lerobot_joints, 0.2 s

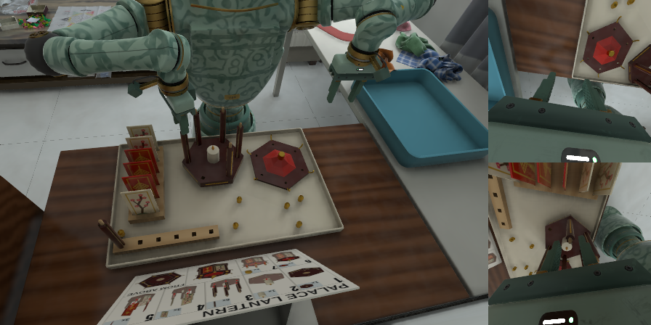R joints 107 49 -79 121 -124 124 99, 439 -192 201, -1 1 -100, -94 -35 0, 34. L joints 139 57 -108 119 149 -113 91, 438 255 249, 0 1 -100, -9 -100 -1, 52. Torso joints 215. Base. Camera 954 -164 721, -57 17 -80, 20 98 7
{"right_j1.pos": 107.3, "right_j2.pos": 48.7, "right_j3.pos": -78.8, "right_j4.pos": 121.0, "right_j5.pos": -123.7, "right_j6.pos": 124.5, "right_j7.pos": 99.4, "right_grip.pos": 31, "left_j1.pos": 139.3, "left_j2.pos": 56.9, "left_j3.pos": -107.8, "left_j4.pos": 119.2, "left_j5.pos": 148.8, "left_j6.pos": -112.5, "left_j7.pos": 91.5, "left_grip.pos": 48, "t1.pos": 215.4, "forward.pos": 0.0, "left.pos": 0.0, "turn_left.pos": 0.0}

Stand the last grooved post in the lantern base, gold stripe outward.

{"right_j1.pos": 112.8, "right_j2.pos": 49.1, "right_j3.pos": -79.3, "right_j4.pos": 113.0, "right_j5.pos": -123.4, "right_j6.pos": 129.3, "right_j7.pos": 98.1, "right_grip.pos": 33, "left_j1.pos": 139.2, "left_j2.pos": 56.8, "left_j3.pos": -107.8, "left_j4.pos": 119.2, "left_j5.pos": 148.8, "left_j6.pos": -112.5, "left_j7.pos": 91.5, "left_grip.pos": 48, "t1.pos": 215.3, "forward.pos": 0.0, "left.pos": 0.2, "turn_left.pos": 0.0}
